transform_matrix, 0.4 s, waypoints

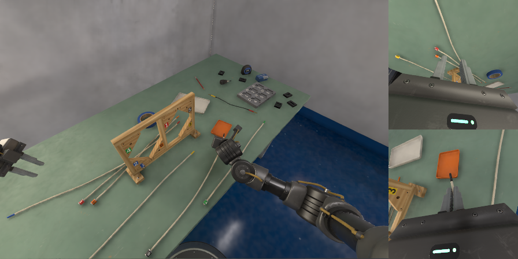R 600 -140 77, 72 -8 -69, -26 -95 -16, 4. L 404 561 180, 8 -31 -95, 99 -4 10, 32. Base. Head 0 50. Camera 127 0 725, 64 0 -77, 0 -100 0
right matrix: 0.643 -0.259 0.720 0.600 -0.290 -0.953 -0.083 -0.140 0.708 -0.156 -0.689 0.077; gripper: 0.004
left matrix: 0.074 0.994 0.084 0.404 0.948 -0.044 -0.314 0.561 -0.308 0.103 -0.946 0.180; gripper: 0.032
base: 0.000 0.000 0.000
head: -0.001 0.871

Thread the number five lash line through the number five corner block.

right matrix: 0.683 0.022 0.730 0.610 -0.180 -0.964 0.197 -0.109 0.708 -0.265 -0.654 0.120; gripper: 0.000
left matrix: 0.225 0.969 0.104 0.465 0.920 -0.176 -0.350 0.474 -0.321 0.174 -0.931 0.190
head: -0.004 0.872
